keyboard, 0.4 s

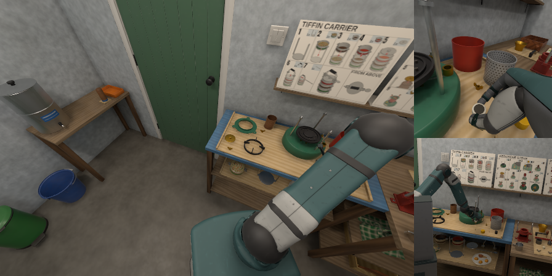R 627 695 442, 1 84 55, 100 0 -2, 9, tips 15 29 124, 16 63 125, 7 44 64. Base. Camera 773, 0 75 66, 100 0 0

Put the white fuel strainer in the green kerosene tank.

> d51 r42 w72 q2 x9 middle 0 1 -2
